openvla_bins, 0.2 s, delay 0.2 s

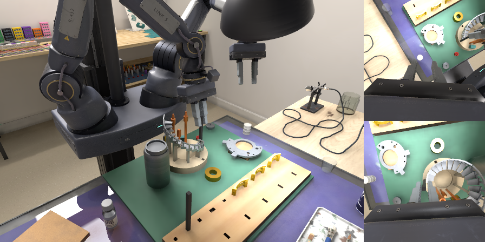R 59 0 724, 16 94 31, -79 31 -53, 15. L 223 -137 803, 4 99 10, -100 5 -8, 35. Base. Camera 488, 0 -86 -51

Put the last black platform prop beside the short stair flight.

128 117 121 128 128 128 34 128 128 128 128 128 128 81 128 128 128
